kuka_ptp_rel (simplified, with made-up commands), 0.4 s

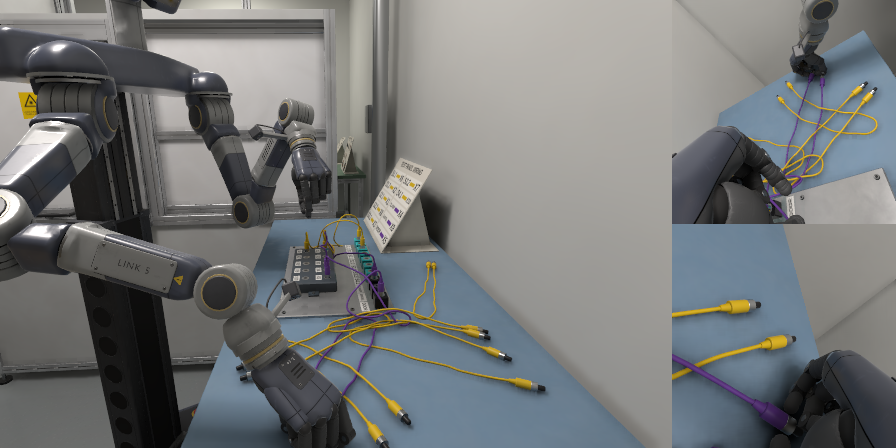R joints 63 59 -95 67 42 -41 34, 580 -397 -5, 0 0 -100, 97 -22 0, 10, tips 17 29 106, 18 64 107, 6 43 74, -10 40 66, -21 39 59. L joints -24 36 4 107 19 -110 -23, 440 -10 219, 0 0 -100, -57 82 0, 9, tips 15 -30 124, 15 -65 126, 7 -44 75, -10 -40 66, -21 -39 60. Torso joints 669. Base. Camera 716 -768 405, -25 93 -26, 97 26 -1

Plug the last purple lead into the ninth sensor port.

R: PTP_REL {A1 -0.30, A2 -0.12, A3 -0.17, A4 -0.56, A5 0.01, A6 0.41, A7 0.05}
R: SET_thumb({thumb_x 0.9, thumb_y 0.3, thumb_z 0.4})
L: PTP_REL {A1 0.02, A2 -0.01, A3 0.01, A4 -0.16, A5 0.00, A6 0.13, A7 -0.06}
L: GRIP(8.9)
